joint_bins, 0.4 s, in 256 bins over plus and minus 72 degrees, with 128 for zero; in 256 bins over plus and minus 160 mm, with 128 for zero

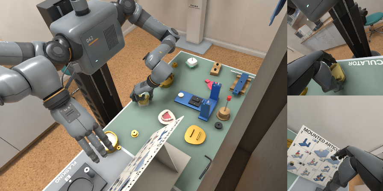R joints 44 131 -39 114 -67 53 -158, 469 -379 309, -1 0 -100, 98 -17 -1, 96, tips 17 -13 122, 29 106 123, 6 107 125, -18 107 121. L joints 39 32 -51 119 90 -94 -64, 333 -24 32, -3 -2 -100, 83 55 -3, 57, tips 17 -12 124, 27 -86 125, 6 -84 124, -13 -40 64. Torso joints 661. Base. Camera 789 -472 766, -47 47 -75, 80 59 -14

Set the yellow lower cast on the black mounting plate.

128 128 128 128 128 128 128 255 128 128 128 128 128 128 128 128 128 128 128 128 130 128 131 129 131 126 130 109 128 127 128 128 130 128 128 130 128 128 128 124 128 128 128 128
